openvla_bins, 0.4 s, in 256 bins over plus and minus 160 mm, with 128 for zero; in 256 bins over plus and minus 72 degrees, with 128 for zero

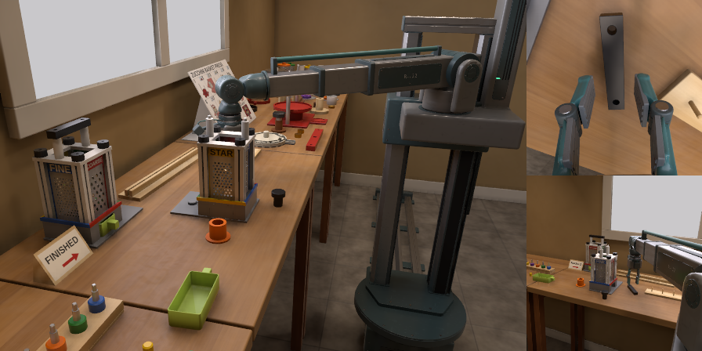R -97 -25 1273, -2 93 36, -39 -34 85, 39. Base. Camera 508, 2 -93 -37

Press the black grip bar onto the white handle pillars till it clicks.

128 131 129 128 128 128 103 128 128 128
